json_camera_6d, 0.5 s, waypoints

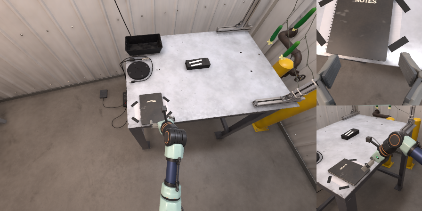R 13 78 731, -23 -21 95, 95 -25 17, 96. Base. Camera 1620, 0 -45 -89
{"arm": {"position": [0.013, 0.078, 0.731], "rotation": [-0.203, -0.945, -0.255, 0.952, -0.251, 0.174], "gripper": 0.096}, "base": [0.000, 0.000, 0.000]}

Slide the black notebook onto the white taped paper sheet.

{"arm": {"position": [0.023, 0.097, 0.697], "rotation": [-0.202, -0.949, -0.242, 0.952, -0.248, 0.178], "gripper": 0.096}, "base": [0.000, 0.000, 0.000]}
